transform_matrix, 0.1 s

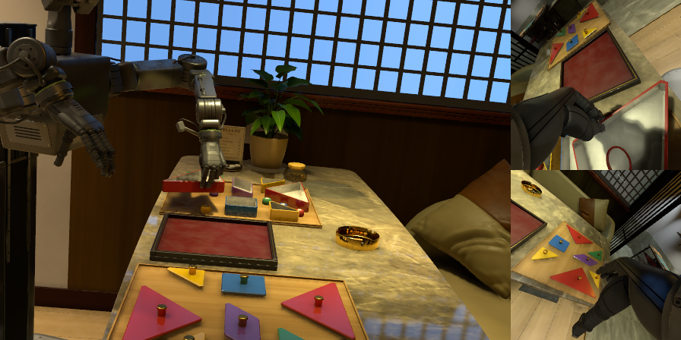R 365 -441 263, 0 0 -100, 100 0 0, 81, tips 13 -10 103, 18 89 104, 3 90 105, -11 90 102, -24 88 86. L 404 173 91, -13 20 -97, -55 80 24, 0, tips 12 -32 104, 20 -41 105, 6 -43 105, -8 -34 48, -18 -35 43. Base. Camera 881 -1416 539, -20 95 -23, 97 23 10
right matrix: -0.001 1.000 -0.003 0.365 1.000 0.001 0.001 -0.441 0.001 -0.003 -1.000 0.263; gripper: 0.081; thumb: 0.013 -0.010 0.103; index: 0.018 0.089 0.104; middle: 0.003 0.090 0.105; ring: -0.011 0.090 0.102; little: -0.024 0.088 0.086
left matrix: -0.825 -0.550 -0.131 0.404 -0.565 0.800 0.200 0.173 -0.005 0.239 -0.971 0.091; gripper: 0.000; thumb: 0.012 -0.032 0.104; index: 0.020 -0.041 0.105; middle: 0.006 -0.043 0.105; ring: -0.008 -0.034 0.048; little: -0.018 -0.035 0.043
base: 0.000 0.000 0.000

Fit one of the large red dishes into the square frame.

right matrix: -0.001 1.000 -0.003 0.365 1.000 0.001 0.003 -0.441 0.003 -0.003 -1.000 0.263
left matrix: -0.949 -0.308 -0.072 0.417 -0.316 0.921 0.229 0.131 -0.004 0.240 -0.971 0.092; thumb: 0.020 -0.071 0.077; index: 0.013 -0.021 0.093; middle: 0.003 -0.024 0.092; ring: -0.008 -0.035 0.048
